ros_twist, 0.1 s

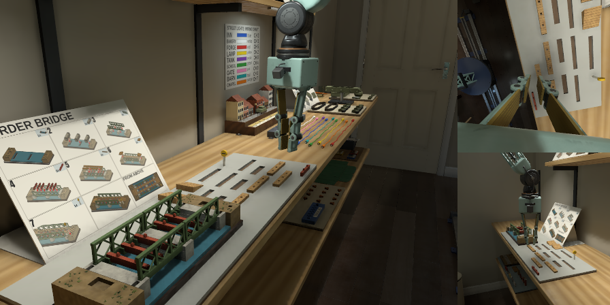R 795 -2 143, 1 2 -100, 93 -36 0, 21. Camera 490 1019 430, 42 -86 -29, -90 -44 0

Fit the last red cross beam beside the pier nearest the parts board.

twist: {linear: {x: -0.051, y: -0.249, z: -0.066}, angular: {x: 0.01, y: 0.00, z: 0.73}}
gripper: {position: 0.021}
